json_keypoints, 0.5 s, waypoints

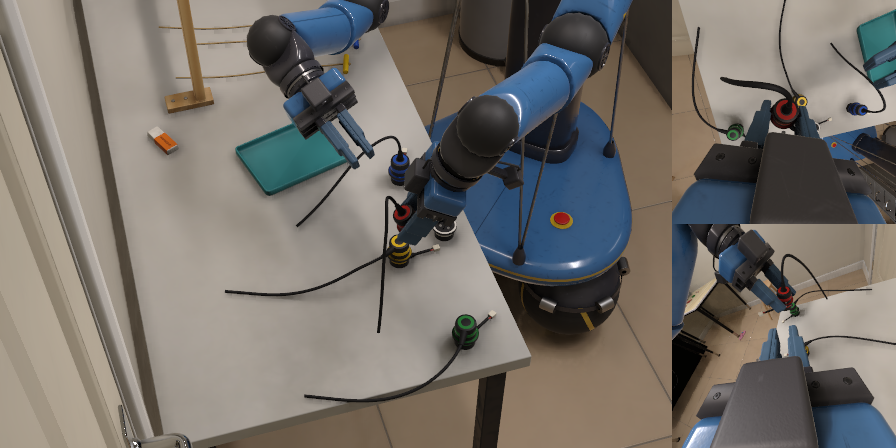R 683 8 182, 39 87 -31, 82 -48 -31, 16. L 743 122 156, 10 -41 -91, -90 -43 9, 37. Camera 1650 583 1311, -56 -36 -75, -50 87 -4
{"right": {"points": [636.3, -96.2, 218.9, 668.2, 16.6, 187.5, 697.4, -0.4, 176.4]}, "left": {"points": [730.9, 171.4, 265.0, 717.9, 109.9, 158.9, 768.9, 134.4, 153.7]}}

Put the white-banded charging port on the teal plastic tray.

{"right": {"points": [580.7, 15.5, 201.0, 625.3, 89.0, 115.3, 645.9, 60.8, 109.2]}, "left": {"points": [705.7, 213.1, 201.5, 737.0, 164.0, 96.2, 752.6, 176.5, 96.8]}}
